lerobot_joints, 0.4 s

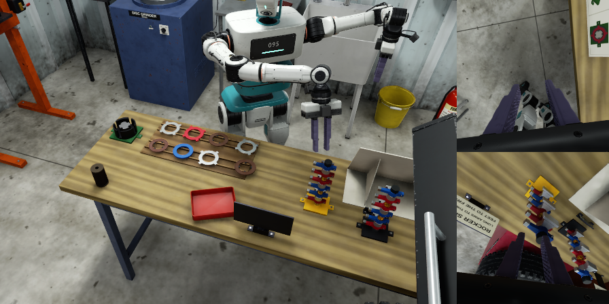R joints 100 1 -87 56 -105 86 -120, 649 -6 292, 43 -4 -90, 10 99 0, 30. L joints 136 76 -109 108 -71 111 -94, 361 399 338, 0 0 -100, 79 -61 0, 45. Torso joints 397. Base. Camera 1447 -597 1186, -68 21 -70, 29 96 0
{"right_j1.pos": 100.3, "right_j2.pos": 1.4, "right_j3.pos": -86.6, "right_j4.pos": 56.1, "right_j5.pos": -105.5, "right_j6.pos": 86.2, "right_j7.pos": -119.6, "right_grip.pos": 23, "left_j1.pos": 135.7, "left_j2.pos": 76.1, "left_j3.pos": -108.7, "left_j4.pos": 108.0, "left_j5.pos": -71.2, "left_j6.pos": 111.0, "left_j7.pos": -94.1, "left_grip.pos": 35, "t1.pos": 397.0, "forward.pos": 0.0, "left.pos": 0.0, "turn_left.pos": 0.0}

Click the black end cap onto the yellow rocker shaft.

{"right_j1.pos": 104.1, "right_j2.pos": 10.4, "right_j3.pos": -81.5, "right_j4.pos": 69.3, "right_j5.pos": -95.7, "right_j6.pos": 98.0, "right_j7.pos": -115.9, "right_grip.pos": 55, "left_j1.pos": 135.6, "left_j2.pos": 76.2, "left_j3.pos": -108.7, "left_j4.pos": 108.1, "left_j5.pos": -71.3, "left_j6.pos": 111.0, "left_j7.pos": -94.1, "left_grip.pos": 35, "t1.pos": 397.0, "forward.pos": 0.0, "left.pos": 0.0, "turn_left.pos": 0.0}
